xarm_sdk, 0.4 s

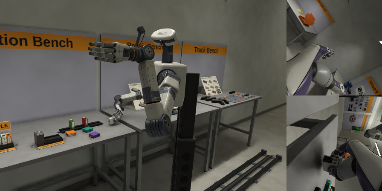R 414 -353 46, 56 56 -61, -70 71 1, 18, tips 15 31 124, 24 64 126, 6 65 125, -10 40 64, -21 39 58. L 432 527 655, 100 -5 7, -5 -100 1, 96, tips 15 12 123, 21 -106 124, 4 -106 125, -13 -107 122, -28 -104 102. Camera 302 1376 654, -7 -97 -22, -100 7 4
right.set_servo_cartesian([413.6, -353.0, 45.9, 179.3, 52.6, -135.8])
right.set_gripper_position(163)
right.move_thumb(15.2, 31.0, 124.4)
right.move_index(24.1, 64.3, 125.6)
right.move_middle(6.3, 64.5, 125.4)
right.move_ring(-9.6, 40.1, 64.4)
right.move_little(-21.3, 39.3, 58.0)
left.set_servo_cartesian([431.5, 527.3, 654.9, 6.8, -85.7, 170.5])
left.set_gripper_position(850)
left.move_thumb(15.0, 12.0, 123.1)
left.move_index(21.1, -105.6, 124.2)
left.move_middle(4.0, -106.2, 125.3)
left.move_ring(-12.6, -106.9, 121.5)
left.move_little(-28.1, -104.4, 102.2)

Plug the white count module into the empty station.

right.set_servo_cartesian([419.8, -361.1, 99.8, 166.4, 48.2, -154.7])
right.set_gripper_position(24)
right.move_thumb(20.2, 73.0, 102.4)
right.move_index(20.1, 40.3, 115.6)
right.move_middle(5.3, 42.5, 114.4)
right.move_ring(-9.6, 40.0, 60.4)
right.move_little(-20.3, 40.3, 55.1)
left.set_servo_cartesian([431.3, 527.4, 655.0, 7.0, -85.7, 170.3])
